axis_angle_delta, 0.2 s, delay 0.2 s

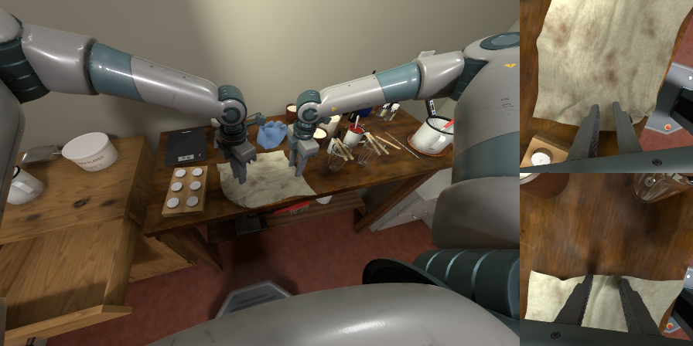R 525 -264 160, 0 -1 -100, -100 -9 0, 45. L 498 -44 209, 0 0 -100, -89 -45 0, 22. Base. Head -14 50. Camera 129 -20 672, 62 -16 -77, -25 -97 0

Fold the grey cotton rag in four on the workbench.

right position: 0.0 -0.1 -0.3; rotation: 0.62 0.50 -0.60 0.1
left position: -2.2 -4.3 -0.3; rotation: 0.00 0.00 1.00 17.3; gripper: 1.4
base: 0.0 0.0 0.0
head: 0.0 -0.1
